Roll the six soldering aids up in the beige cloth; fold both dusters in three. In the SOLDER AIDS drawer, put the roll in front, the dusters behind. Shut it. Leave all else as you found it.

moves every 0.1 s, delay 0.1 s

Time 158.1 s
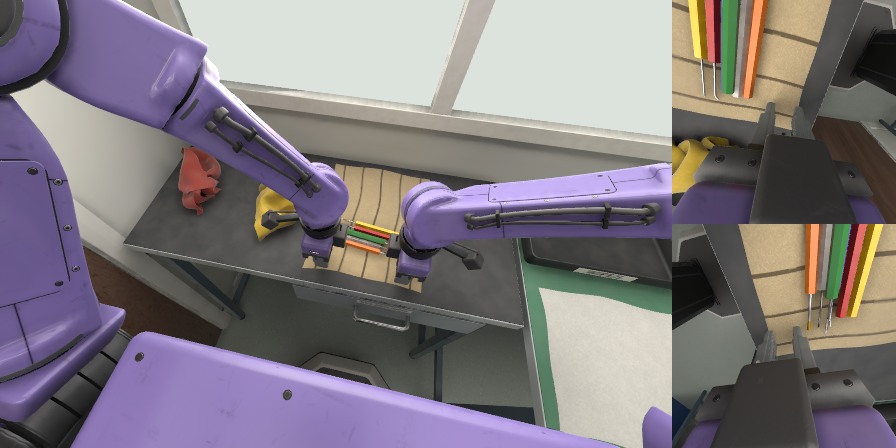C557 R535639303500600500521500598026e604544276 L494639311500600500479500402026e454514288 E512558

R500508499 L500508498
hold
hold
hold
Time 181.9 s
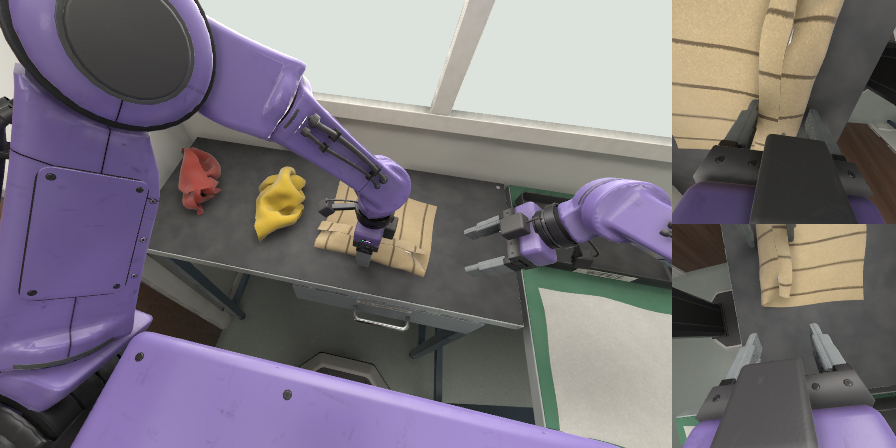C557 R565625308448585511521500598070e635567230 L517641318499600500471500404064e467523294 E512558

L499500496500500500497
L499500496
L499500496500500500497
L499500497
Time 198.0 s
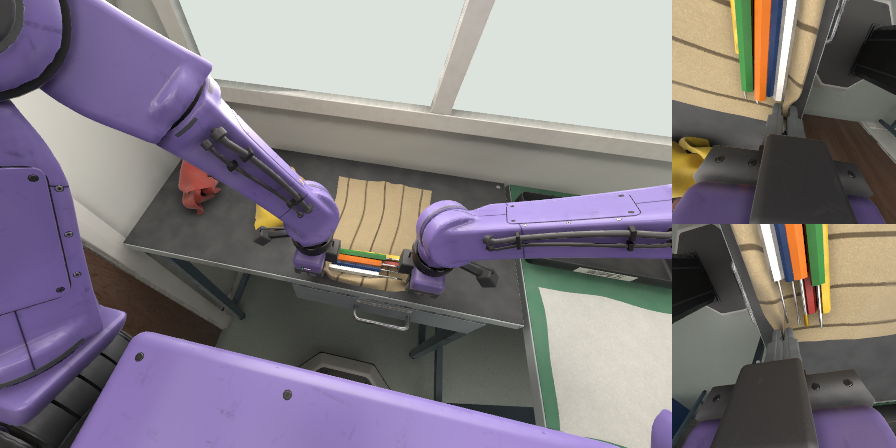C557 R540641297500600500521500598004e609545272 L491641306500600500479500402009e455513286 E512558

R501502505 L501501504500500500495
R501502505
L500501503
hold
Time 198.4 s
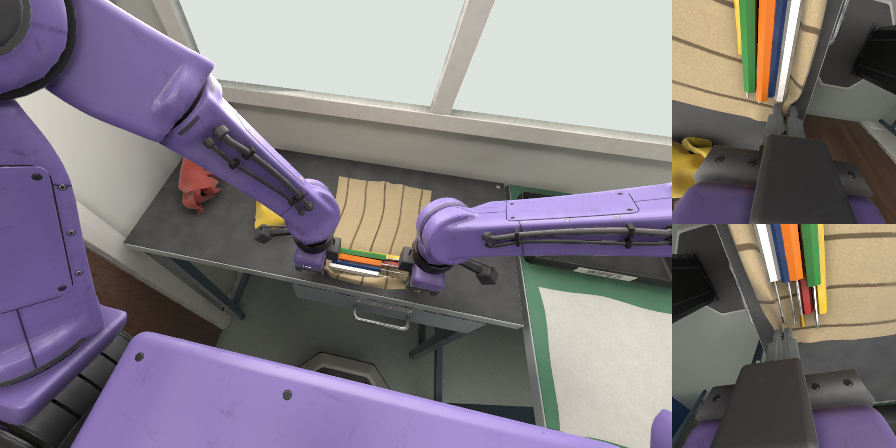C557 R540641298500600500521500598002e609545272 L491641307500600500479500402009e455513287 E512558

hold
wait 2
R501498502e502501499 L500497501
R501494501501500499500e502499498 L500493500
R500490500 L500490500
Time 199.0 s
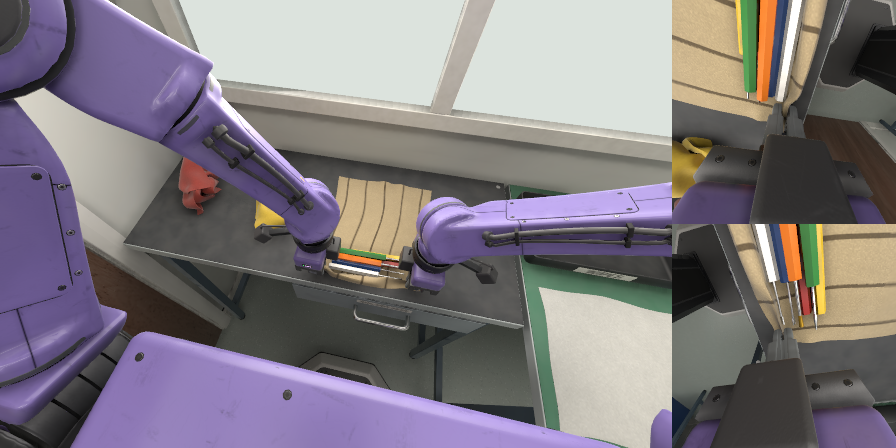C557 R540641299500600500521500598002e609545272 L491641307500600500479500402009e454513286 E512558

R499488499 L500488499500500501500
R499487500499500500500 L500487501499500501500
R500488502497500501500 L501488503497500501500
R502489506495500501500 L502489507495500501500
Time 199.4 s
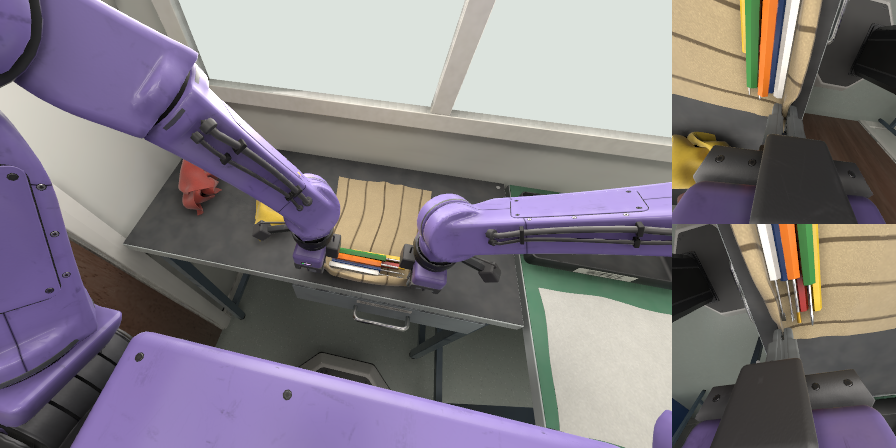C557 R540638299500600500521500598002e609544271 L491637307500600500479500402009e451512285 E512558

R503491509494500501500 L503491509493500502500
R503492510493500501500 L503492510493500502500
R503493511492500502500 L503493511492500502500
R503494511492500502500 L503494511492500502500
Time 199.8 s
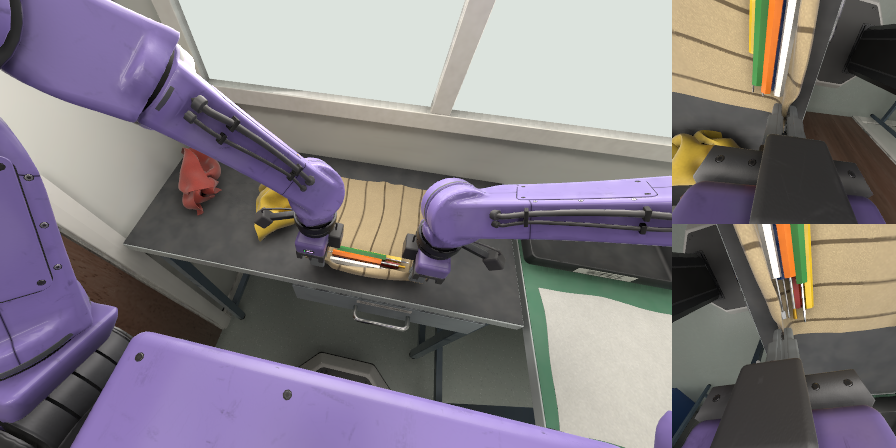C557 R541634301499600493521507597002e610544271 L492634310498600492479492403009e447514289 E512558

R503494512491500502500 L503495512492500502500
R503496512491500502500 L503497512491500502500
R503498512490500502500 L503498513491500502500
R503500512490500502500 L503499513490500502500
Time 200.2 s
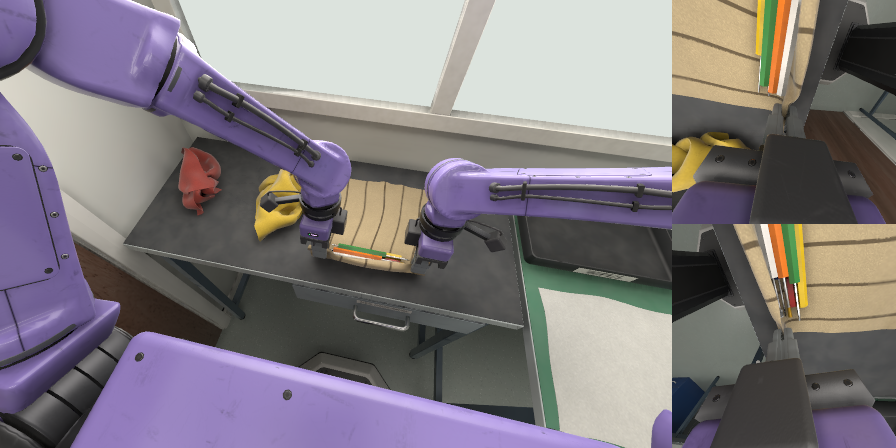C557 R542633305497599484521516596002e609545272 L493633313496599483479483404008e446518294 E512558

R503500512490500503500 L503500512490500502500
R503500512491500502500 L503501512490500502500
R503500512491500502500 L504501512491500502500
R503500513491500502500 L504500512491500502500
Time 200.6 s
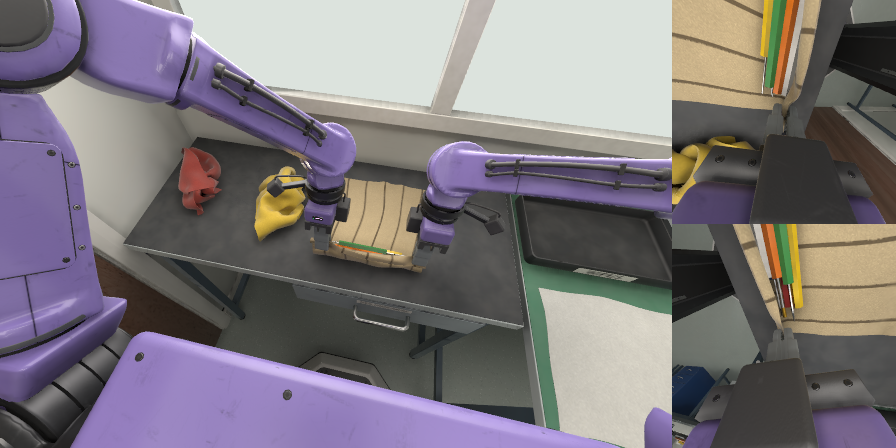C557 R543633308494596474521527594002e607548275 L494633317494596473480472406008e446523300 E512558

R504501513490500502500 L504500512491500502500
R504500513490500502500 L503500513491500502500
R504501512490500502500 L503501513491500502500
R503500512491500502500e492513511 L503501513491500502500
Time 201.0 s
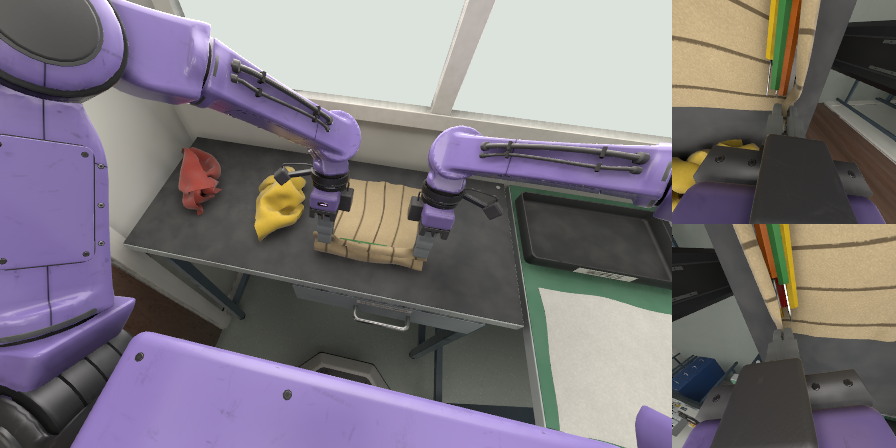C557 R544633313493593463520537591002e604550279 L495633321492593463480462410008e447528305 E512558

R503500511491500502500e492512510 L503500512491500502500
R502500509
R502500505496500501500 L502500505496500501500
hold
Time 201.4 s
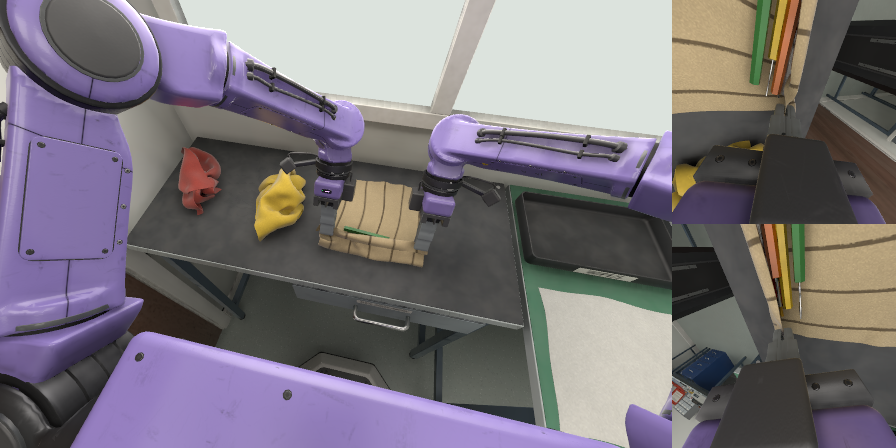C557 R545633316491589455519546587002e601553282 L496633325490589455481454413003e449533308 E512558

L500500500
hold
R500500500
R500501501499500500500 L500501501499500500500
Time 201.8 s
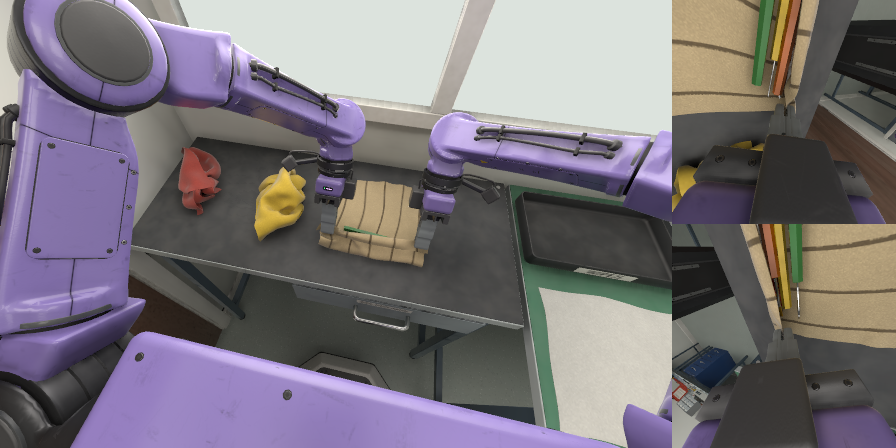C557 R545633316491589455519546587002e601553282 L496633325490588454481453414003e449533308 E512558

R500503503497500501500 L501503503498500501500
R501505505496500501500 L502505505496500501500
R501507506495500502500 L502507507495500502500
R502508507495501502500 L502507508495500501500
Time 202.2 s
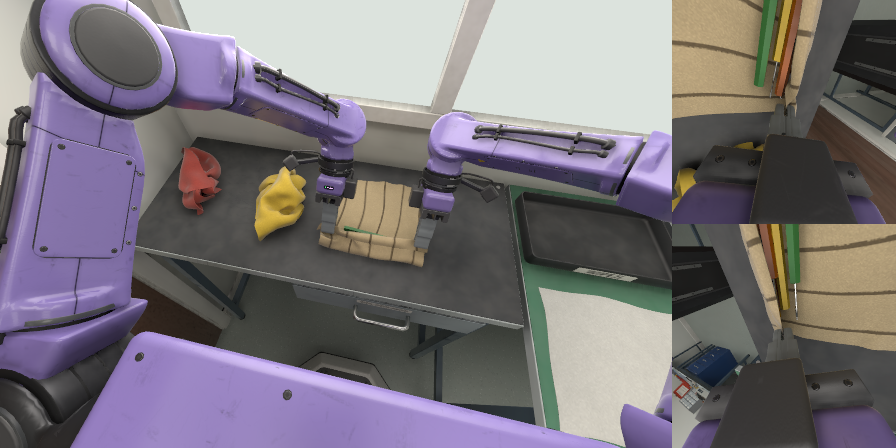C557 R545634318490587452518549585002e600555283 L496634326489587451482450415003e451536310 E512558

R502507507494501502500 L502507508495500501500
R501506506495500501511 L501506506496500501510
hold
L500502502
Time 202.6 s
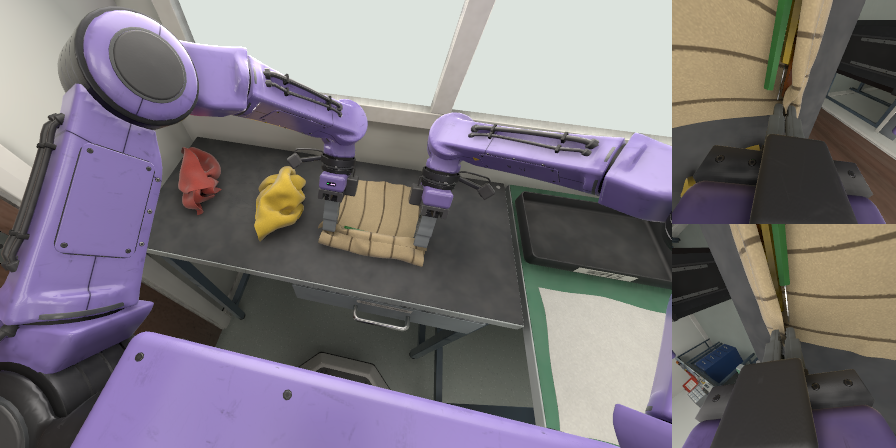C557 R546636319488584447518554582013e597558286 L497636328488584447482446418013e453540312 E512558

R500500500
hold
hold
hold
hold
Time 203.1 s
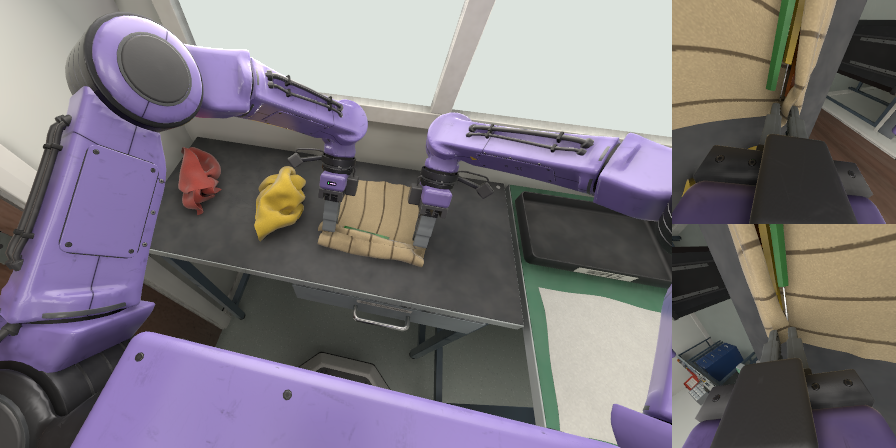C557 R546636320489584447518555582013e597558286 L497636329488584447482446418013e453541312 E512558

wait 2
R502498504503500499500 L501498504503500499500
R503496509506500499500 L502496509506500499500
R504494512508500498500 L503494512508500498500
R504493514509500498500 L504493513509500498500
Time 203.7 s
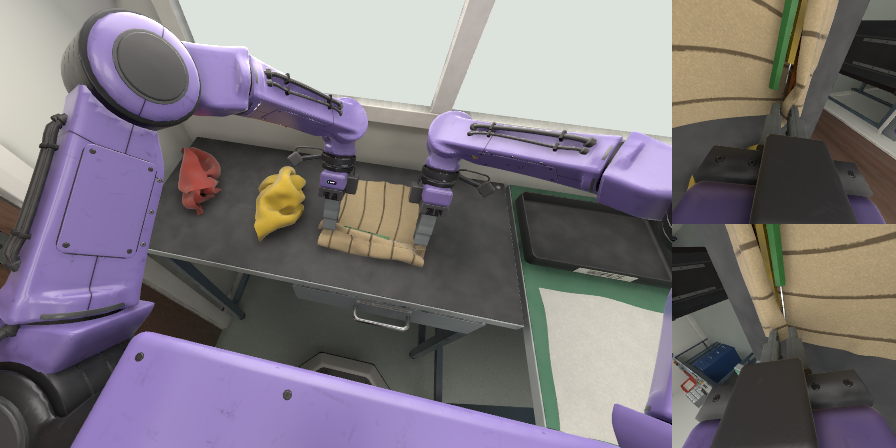C557 R546635321489586451518551584013e598557285 L497635331489586451482450416013e453539311 E512558

R504492514510501498500 L504492513510500497500
R504490513511500498500 L504490513511500497500
R503485510514500497500 L503485510514500497500
R502479507517500496504 L503479507516500496508
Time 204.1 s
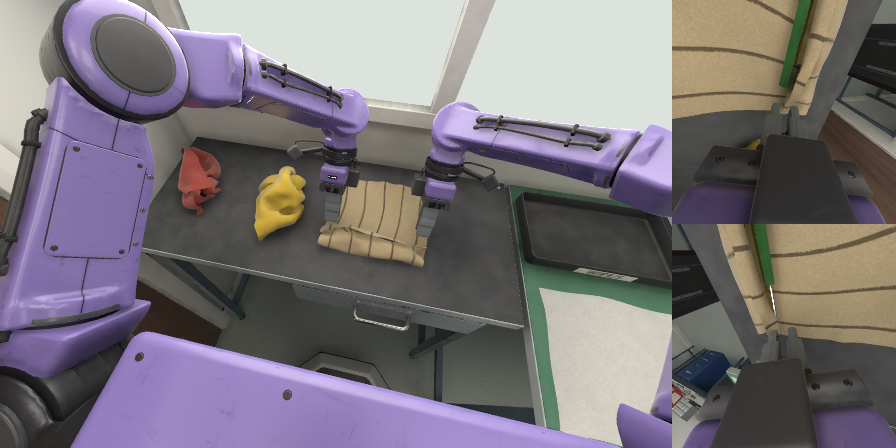C557 R548632326491592461519540590013e599553283 L498632335492592461481460410013e452535308 E512558

R505476506519501498500e519480479 L505477502518500496500
R510476507520501500515e526486475 L509478497518500496524
R520483511519502506500 L518485489517500496500
R529489516517502511513 L527492484514500497524
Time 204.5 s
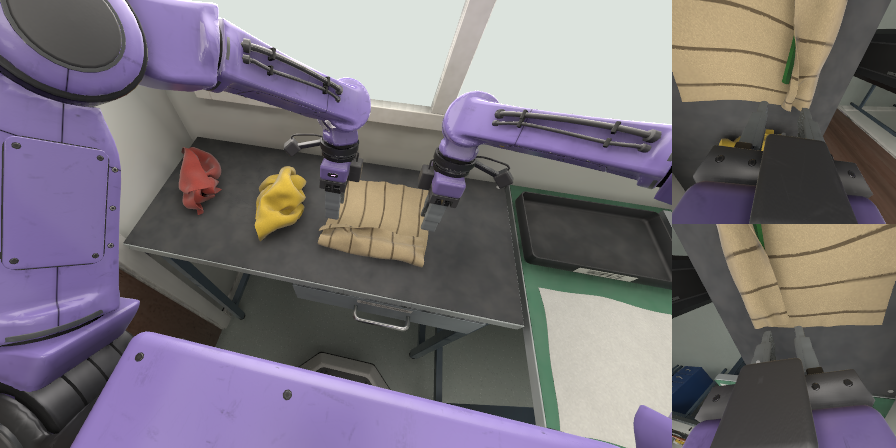C557 R550625328492598481521520596030e607548276 L501626335496598480480479404044e450525301 E512558

R536495520516502516500 L533498479512500497500
R539496521516502517513 L535500477511500498523
R540496521516502518500 L535501476511500497500
R537496519515502517500 L533501477511500497500
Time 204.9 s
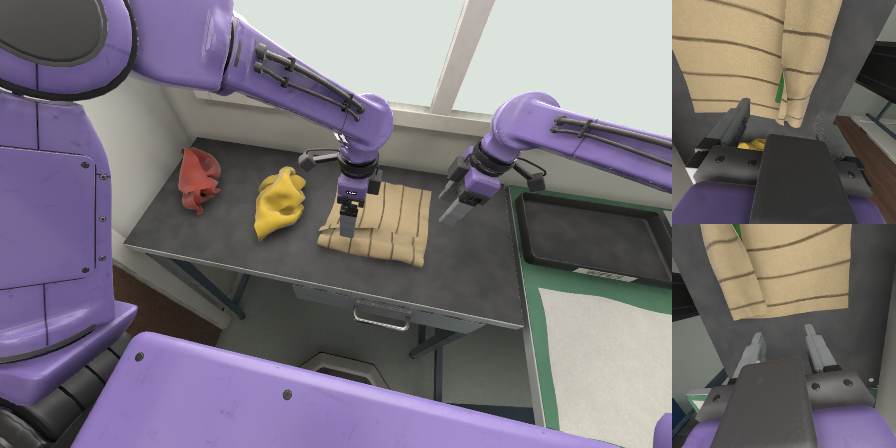C557 R561624335474596499520507598056e619554265 L511625328498600493479493402092e457520294 E512558

R527497514511502512500 L524501483508500498500
R516499508
hold
hold
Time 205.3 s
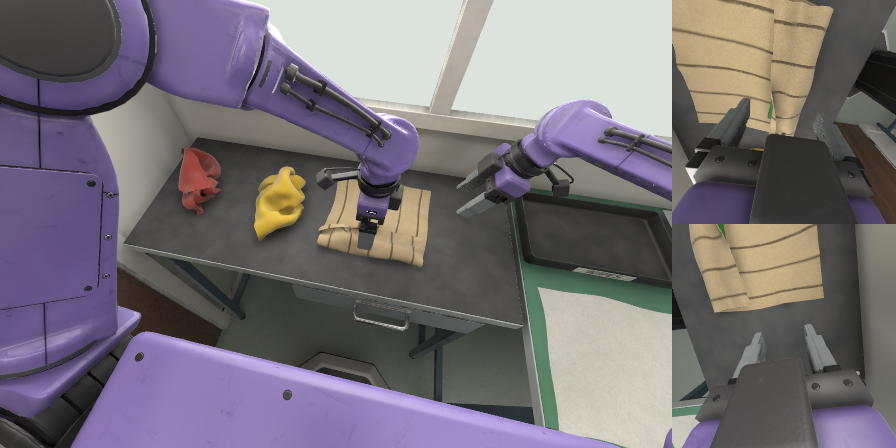C557 R568623338464593508522500598056e624558259 L518626324500600500479500402092e462518290 E512558

hold
hold
L503508498500500500493
L504516497500500500490
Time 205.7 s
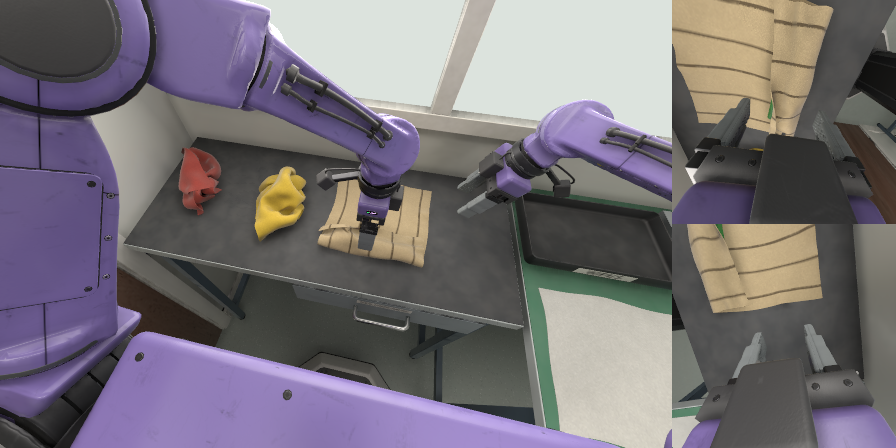C557 R568623338464593508522500598056e624558259 L518627324500600500479500402082e462518290 E512558

L504523497
L504524497
L503523498
L501522499
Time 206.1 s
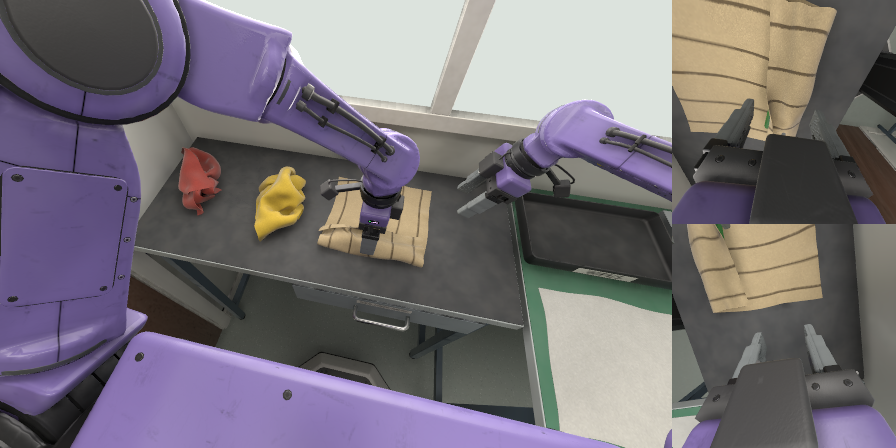C557 R568623338464593508522500598056e624558259 L519633323500600500479500402082e466521292 E512558

L500522500500500499500
L500521500
L500515500
hold
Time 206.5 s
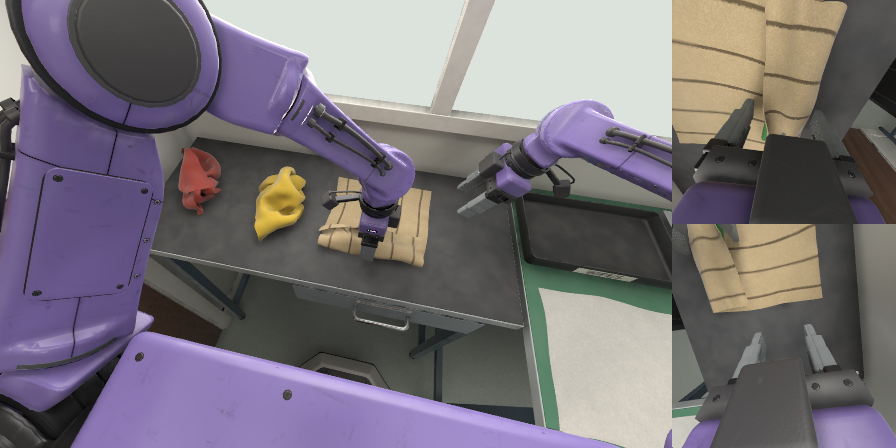C557 R568623338464593508522500598056e624558259 L519640323500600500479500402082e469524294 E512558

hold
hold
hold
L500500499500500500497
L499500498
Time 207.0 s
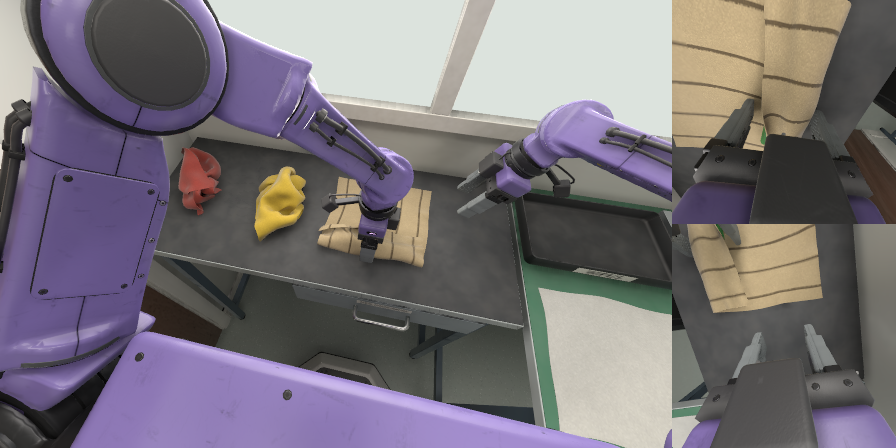C557 R568623338464593508522500598056e624558259 L519641323500600500479500402079e469524294 E512558

L499500497
L499500496500500500497
hold
L499500496500500500497
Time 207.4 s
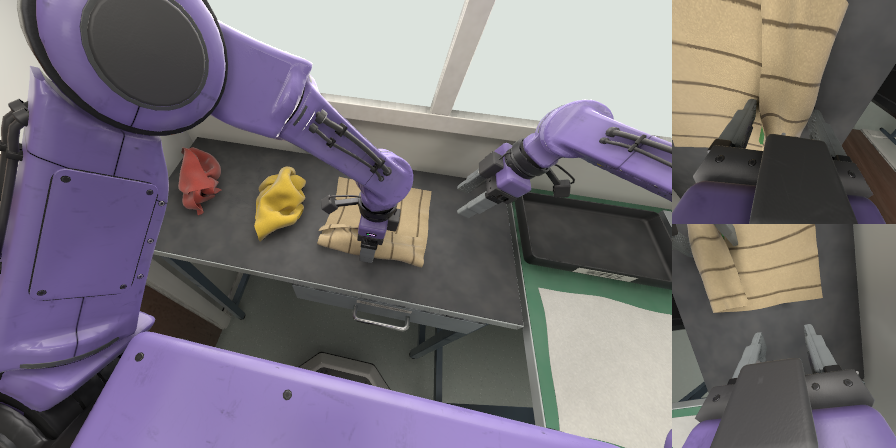C557 R568623338464593508522500598056e624558259 L519641322500600500479500402076e469524294 E512558

L499500497
L499500496500500500497
L499500497
L499500497500500500497
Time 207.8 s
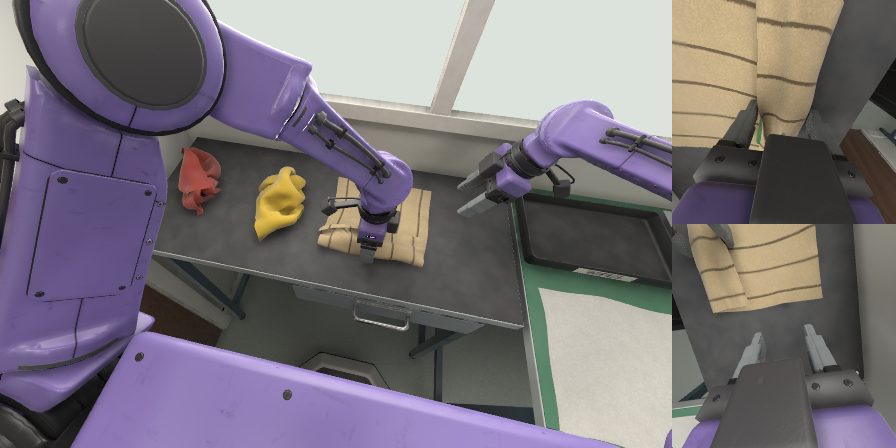C557 R568623338464593508522500598056e624558259 L519641321500600500479500402067e469524293 E512558

L499500497
L499500497500500500497
L499500496
L499500496500500500497
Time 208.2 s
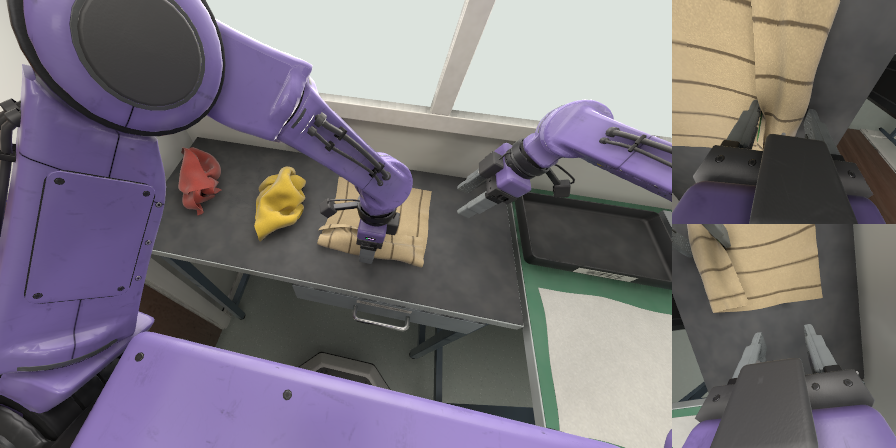C557 R568623338464593508522500598056e624558259 L519641320500600500479500402064e469523293 E512558

L500500496
L500500496500500500497
L499500497
L499500497500500500497
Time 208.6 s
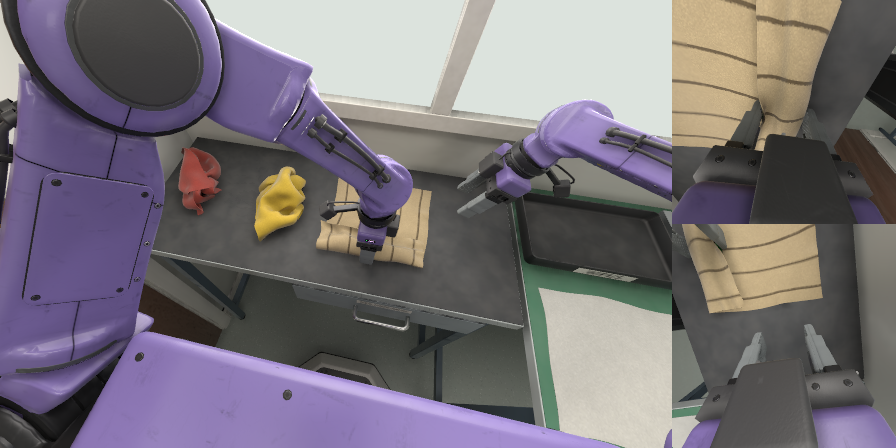C557 R568623338464593508522500598056e624558259 L518641319500600500479500402058e469523292 E512558

hold
L500499499500500500497
L500499499
L500499499500500500497
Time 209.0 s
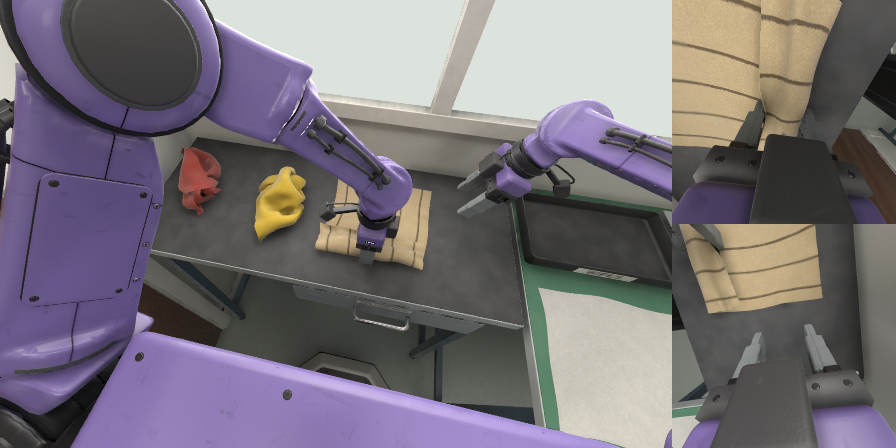C557 R568623338464593508522500598056e624558259 L518641318500600500479500402052e469522292 E512558

hold
L499500500500500500497
hold
L500500500500500500497
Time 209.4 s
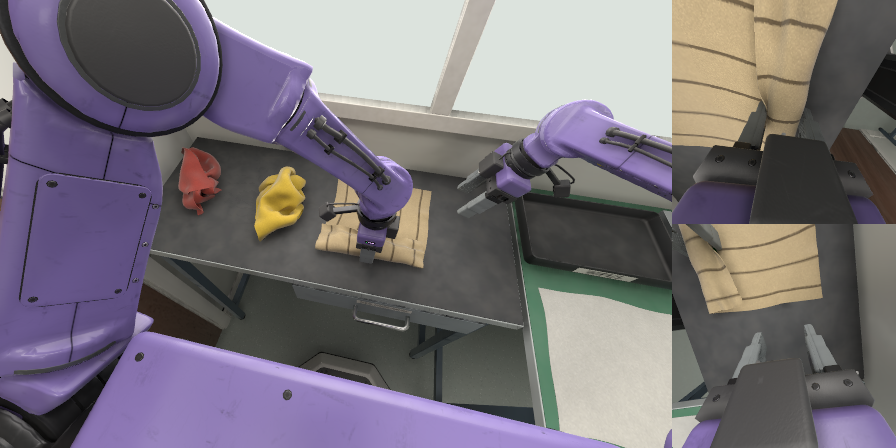C557 R568623338464593508522500598056e624558259 L518640318500600500479500402046e469522292 E512558

L500500500
L500500500500500500497
hold
hold
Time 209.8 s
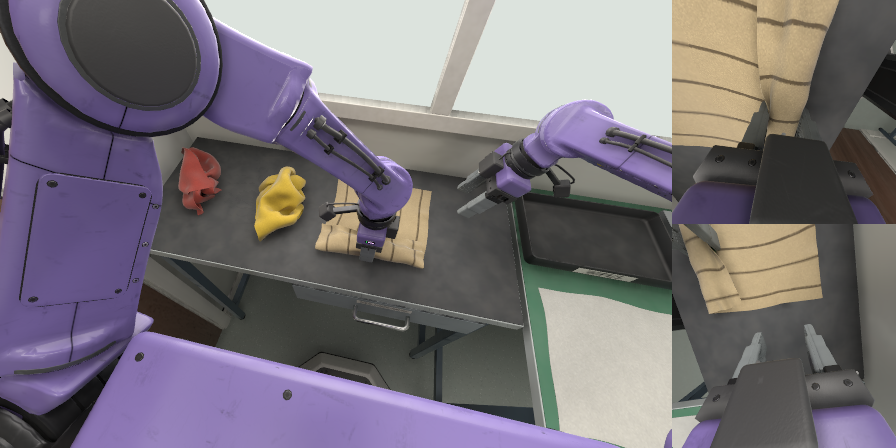C557 R568623338464593508522500598056e624558259 L518640318500600500479500402041e469522292 E512558

hold
L500500501500500500511
L501500502500500500519
L501499504
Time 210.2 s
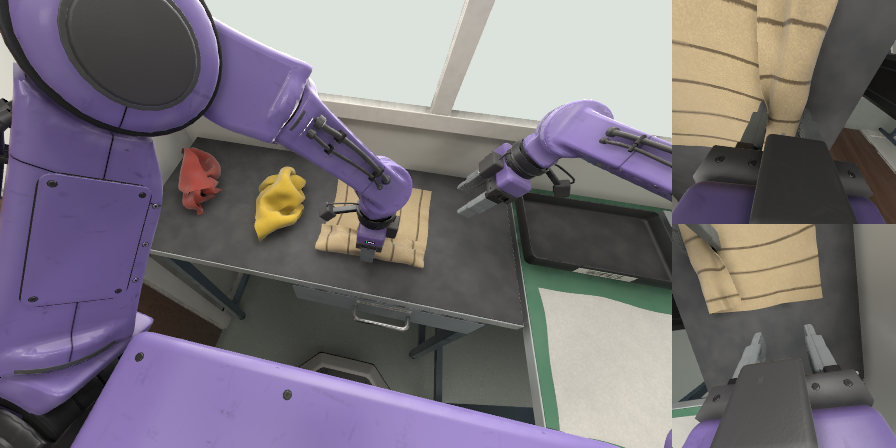C557 R568623338464593508522500598056e624558259 L518640318500600500479500402060e469522292 E512558

L501498504
hold
L500499502
hold
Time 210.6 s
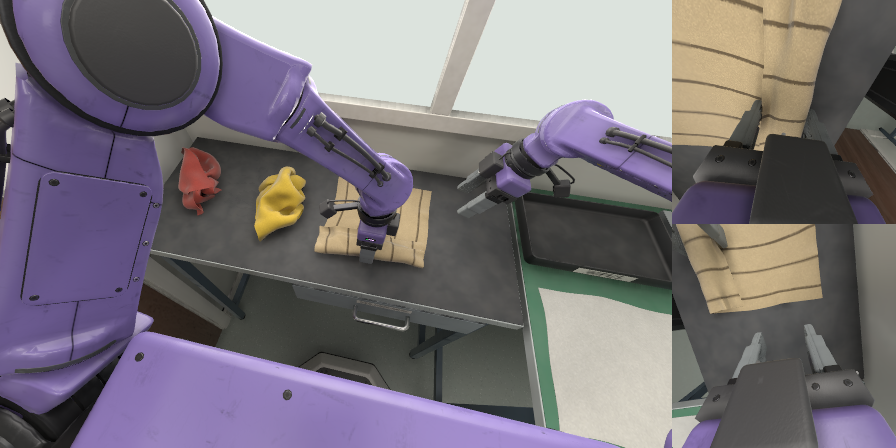C557 R568623338464593508522500598056e624558259 L519640319500600500479500402060e469523292 E512558

hold
L500498500
L500490500e493497500
L500481501
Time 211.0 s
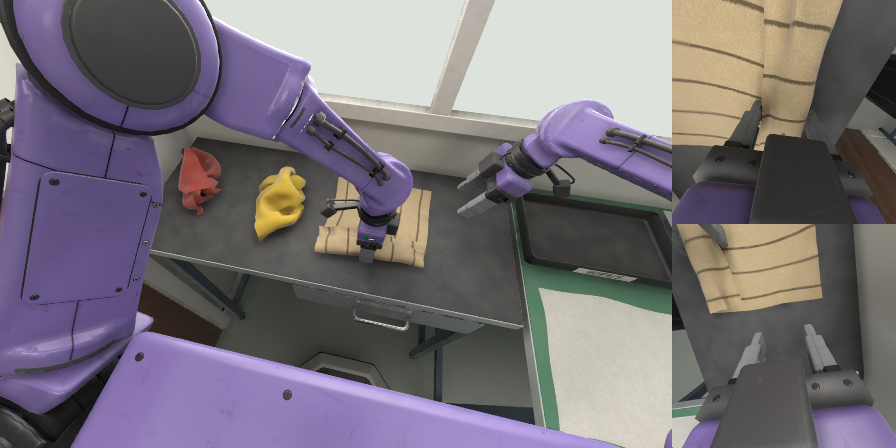C557 R568623338464593508522500598056e624558259 L518639320500600500479500402060e468522292 E512558

L500473502500501500500
R499500500500500500497 L498470505500501501497
R495501504499500497500 L496473513
R491504508499500494500 L493478525499500501497
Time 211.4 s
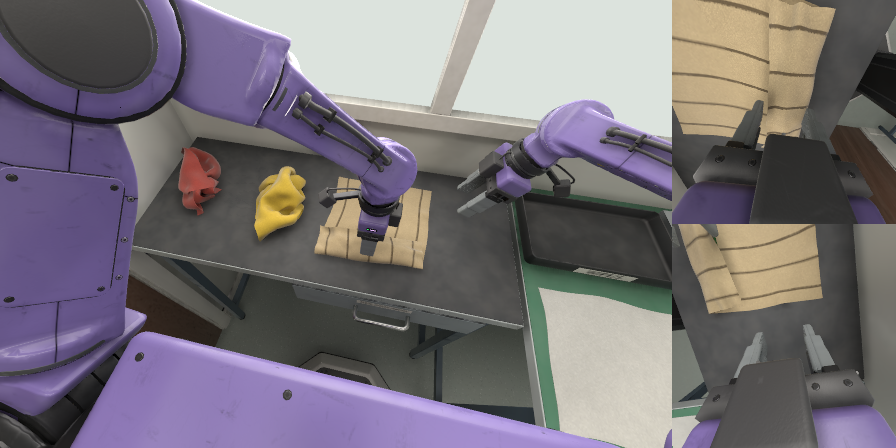C557 R568623339464593508522500598053e624558260 L518631321500600500478500402057e464519291 E512558

R486506514498499490500 L489487540
R482508517497500487495 L486495551499500500496
R479509519497500485500e469491536 L484501558
R479509520497500484500 L484504560500500500496
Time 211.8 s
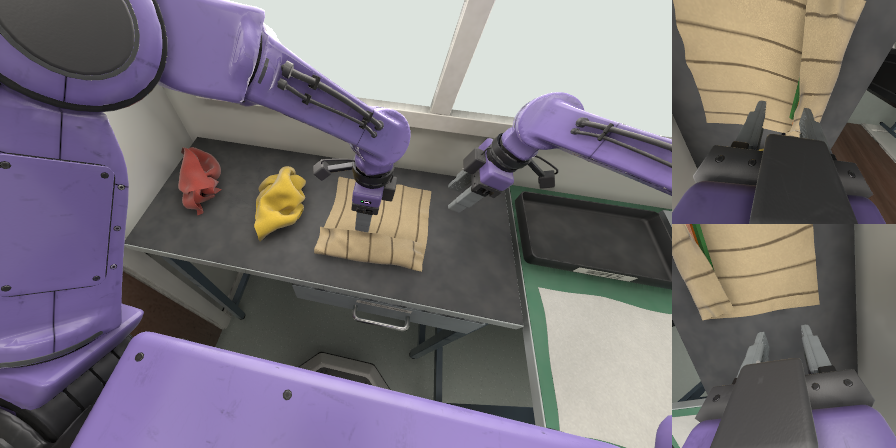C557 R563626344478597505521500598048e617555268 L514628337500600499478499402046e459522297 E512558

R479509520497499484500 L484504561
R479509519497499484496 L484505559
R480512518497500486500 L485508554
R482516516497500488500 L488513546
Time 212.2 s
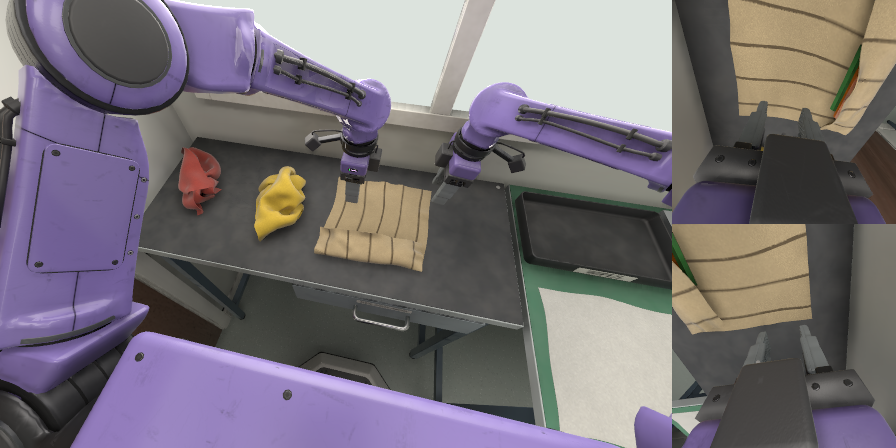C557 R557628349493600501521500598044e604553280 L509629353500600499478499402046e457531305 E512558

R486521514 L493519532
R490523510 L498523520501500500497
R494519506 L501518509501500500497
L501511503
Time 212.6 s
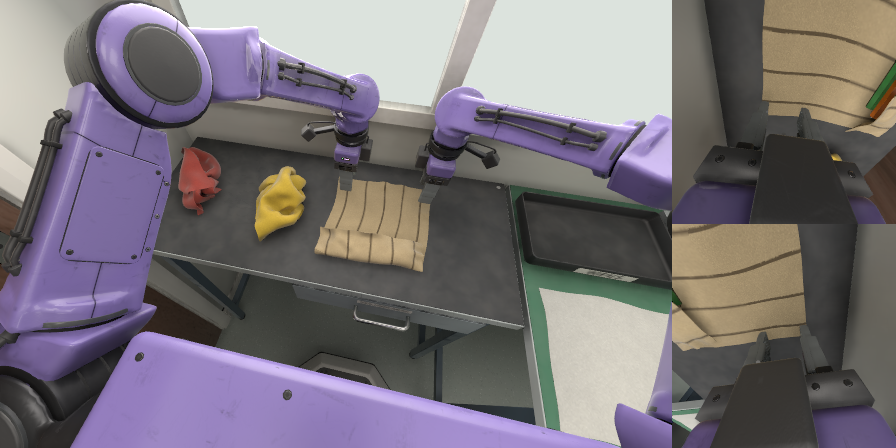C557 R553636353499600499521501598044e596555285 L507636362500600499478499402043e458538309 E512558

hold
hold
hold
hold
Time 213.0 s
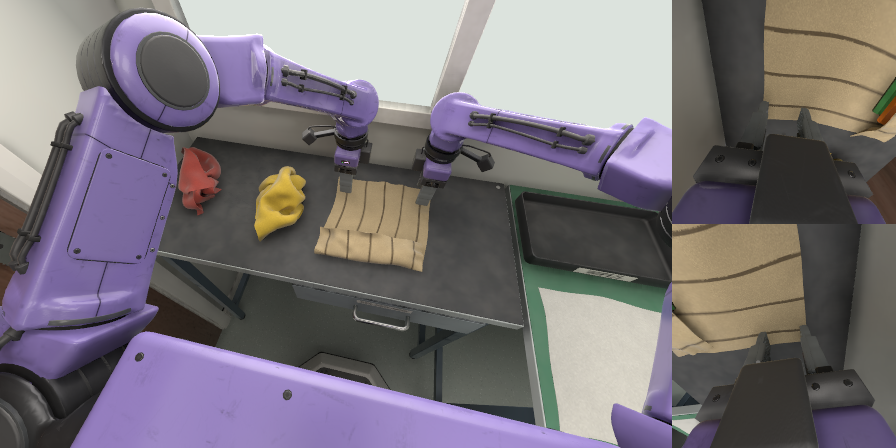C557 R552636353499600500521500598044e596556286 L507636362500600499478499402043e458539310 E512558

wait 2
R502503501500500499500 L499503501
R504507502 L498506502501500500500
R505511503 L497510502
R505512503501500499500 L498511502
R503512501 L499511501
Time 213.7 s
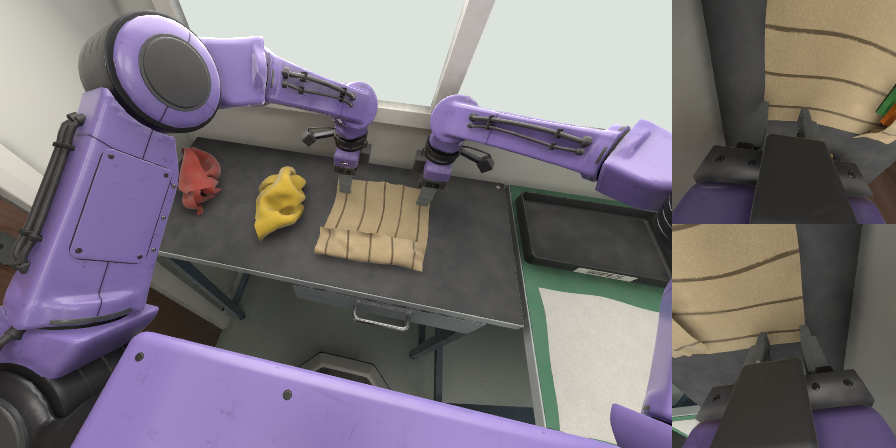C557 R554638354500600500521500598044e595557286 L507638363500600500478500402043e459540310 E512558

R502510500 L499510500
R501508500 L500507500
hold
R500502500
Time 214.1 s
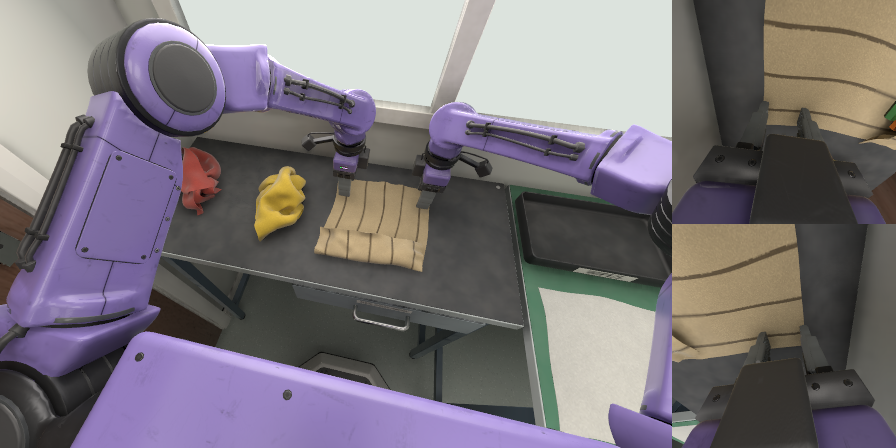C557 R554641354501600501521499598044e595558287 L507641363500600500478500402043e459541311 E512558

L500501500
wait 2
R500502499500500500493 L500501499500500499495
R500502498500500500490e503503499 L499501498500500499490
R499502497 L499501497
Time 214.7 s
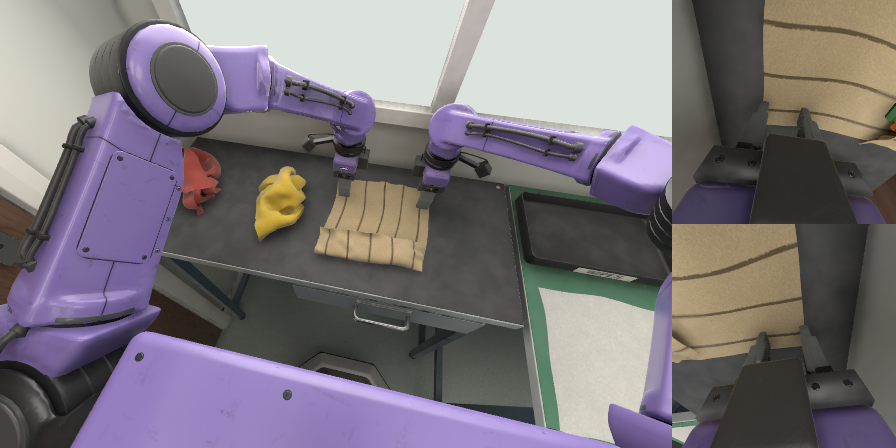C557 R554641354501600501521499598035e596558287 L507641363500600500478500402033e459541311 E512558

R499502497500500500493 L499501497500500500495
R499502496 L499501496
R499502496500500500496 L499501497500500500496
R499502495 L499501496
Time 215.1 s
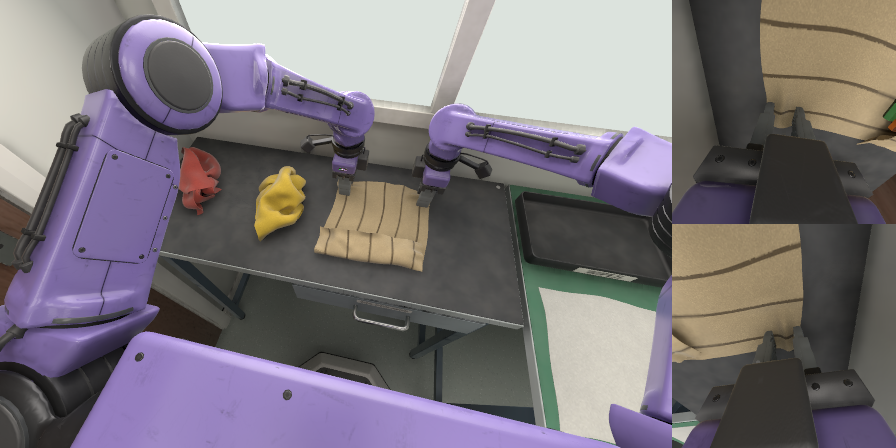C557 R554641353501600501521499598023e596558286 L506641362500600501478501402024e458540310 E512558

R499502496500500500495 L499501496500500500494
R499502495 L499501496
R499502496499500500496 L499501497500500500496
R499502495 L499501496
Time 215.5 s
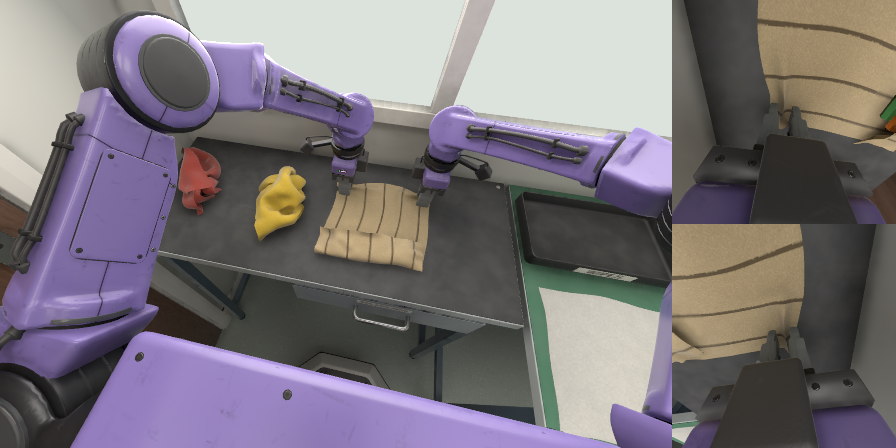C557 R554641352501600501521499598014e597557286 L506641361500600501478501402014e458539310 E512558

R499502496499500500495 L499501496500500500496
R499502495 L499501496
R499502495500500500497 L499501496500500500497
R499502495 L499501496
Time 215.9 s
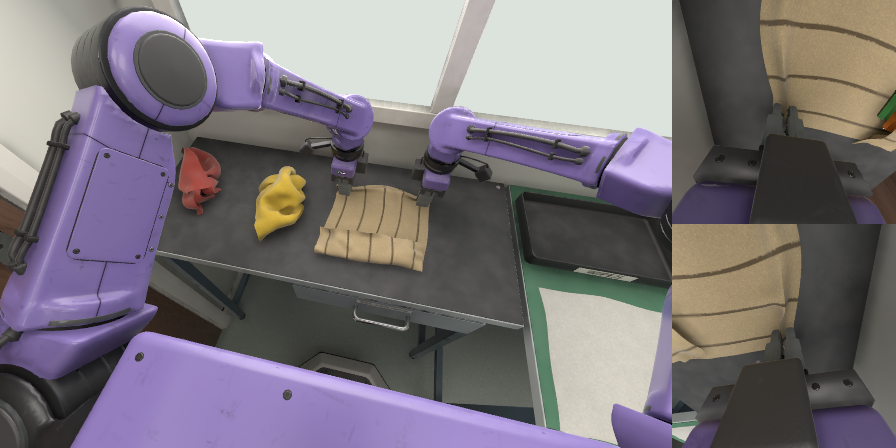C557 R553641351501600501521499598003e597557285 L506641360501600501479501402004e458538309 E512558

R499502494 L499501496
R499502495 L499501496499500500495
R499502495 L499501496
hold
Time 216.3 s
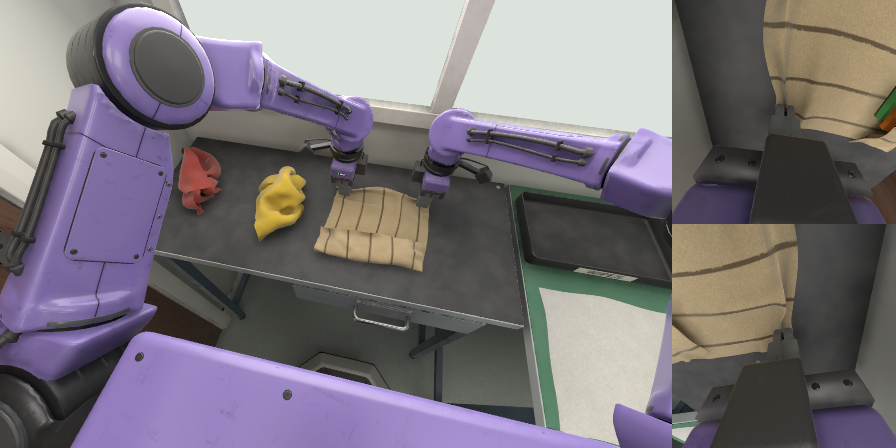C557 R553641350501600501521499598003e598556285 L506641359501600501479501402002e458537309 E512558

hold
hold
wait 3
R499495496 L499495497
R499489494499500501500 L499489495500500501500
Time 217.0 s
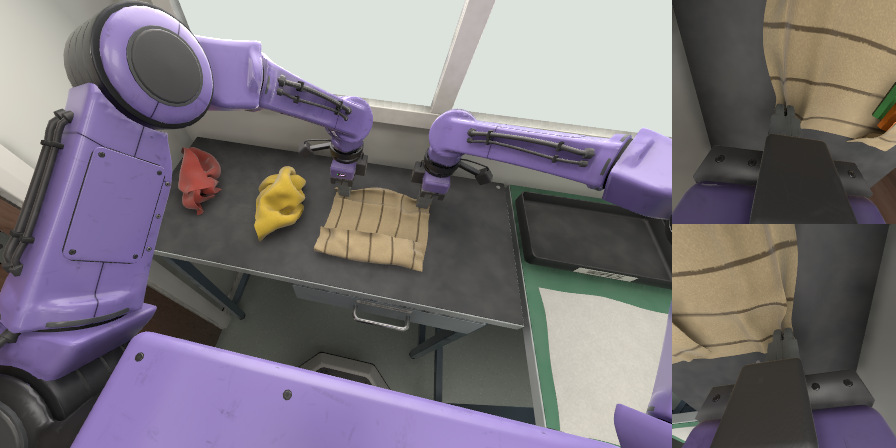C557 R553641350501600501521499598003e598556285 L506641358501600501479501402002e457537309 E512558

R498483492 L498483493
R498480491 L498480492
R498480490499500500500 L498480490
R497482488e506491493 L497481488
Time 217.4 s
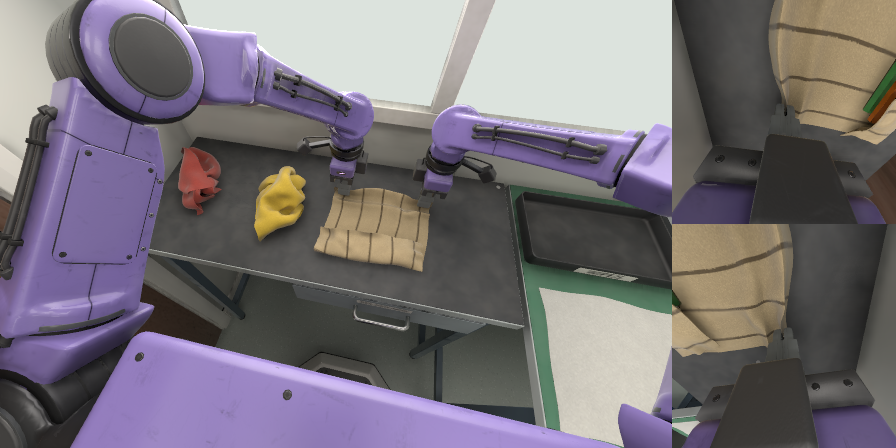C557 R552636347500600500521500598003e599553283 L505636356500600501479501402002e456533306 E512558

R496484485500500500500 L496484485500499500500
R495486482 L495486482
R495487480502500500500 L495488480501499500500
R494488479 L495488479502500500500
